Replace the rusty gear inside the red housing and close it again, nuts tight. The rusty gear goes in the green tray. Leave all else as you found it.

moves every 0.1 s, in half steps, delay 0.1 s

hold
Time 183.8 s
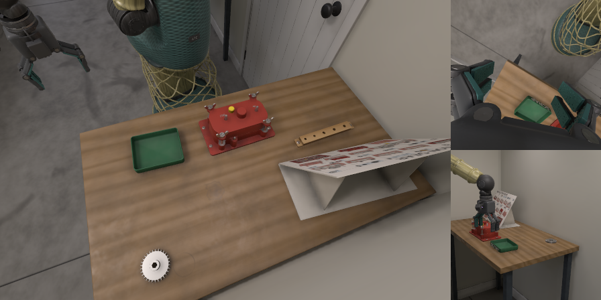C562 R386616368500600500580500560112e445514463

Re487494506
Re464486515
Re452482519
Re458486518
hold
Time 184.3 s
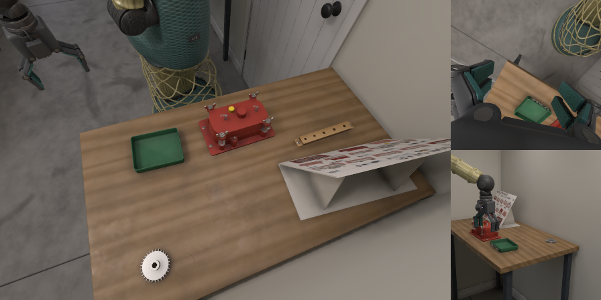C562 R386616368500600500580500560112e439511465

hold
hold
B499500503
B498500510
B496500521
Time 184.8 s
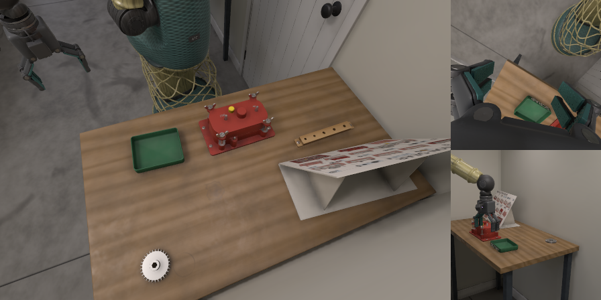C562 R387616368500600500579500561112e436511466

R504498499 B494500532
R504498501 B492500542
B490500550
R502500502 B489499558
B487499566
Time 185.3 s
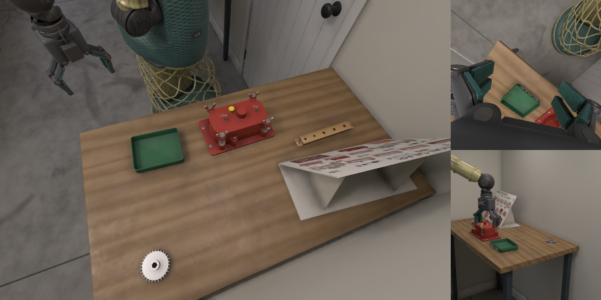C562 R411615366500600500568500573112e443511471

B486499571
B485499576
R502498500 B485499579
B484499580
B484499580
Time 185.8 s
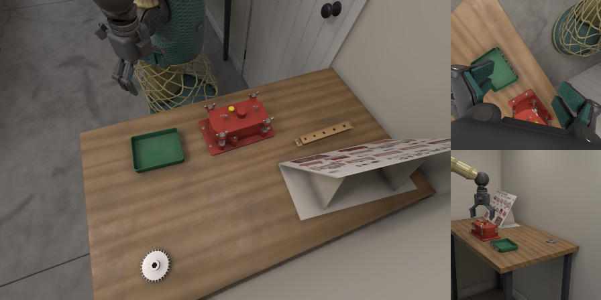C562 R452615371500600500545500589112e452511481

B484499579
B485499577
B486499572
B487499566
R498500500 B488499559
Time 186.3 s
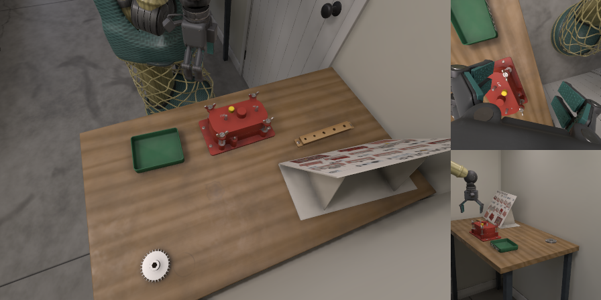C562 R485615385500600500521500598112e457511491

B490499552
R498500500 B492499543
B494499533
B495500522
R498500498 B497500512
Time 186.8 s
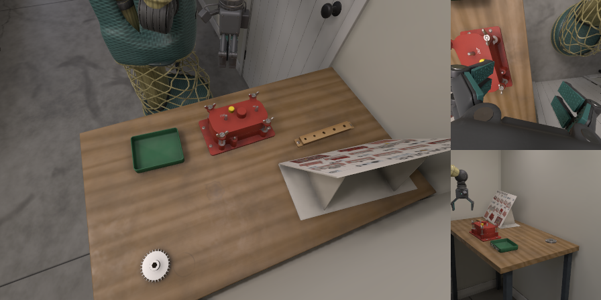C562 R503615399500600500504500600112e459511499

hold
hold
hold
R498498500
hold
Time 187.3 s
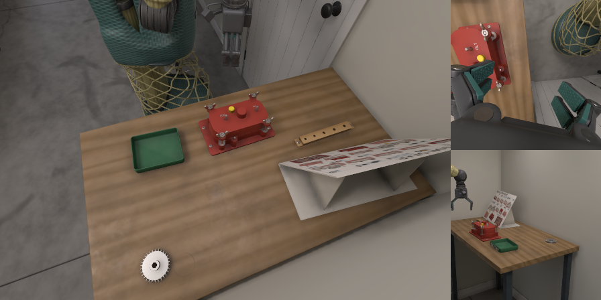C562 R504615400500600500503500600112e459511500

hold
hold
R509504495500500500460e529508502
R524508485500498500460e557516500
R549516471500498502460e563516477
R565524459500500500460e562512451
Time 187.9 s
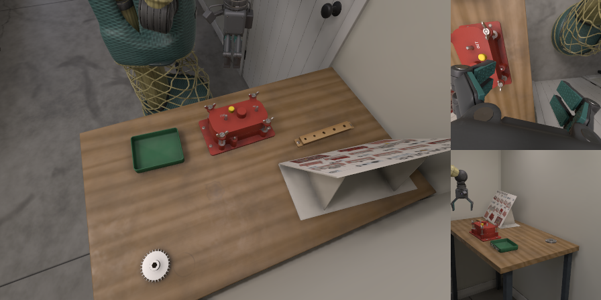C562 R507616398500600500502500600100e465512500

R576530447500500500460
R581532446498498500460
R582532448498498498460
R572526454500498498476e555522444
R552518465
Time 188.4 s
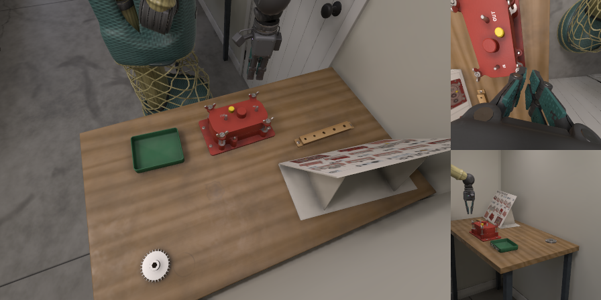C562 R527624385499600500501500600006e481516484

R533512479
R515504492
hold
hold
hold
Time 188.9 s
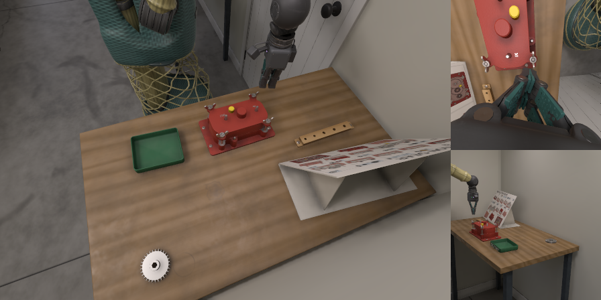C562 R535627380500600500501500600000e488519477

hold
hold
R500498502
hold
R498498502
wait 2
R500508498
R499518494
R496536488
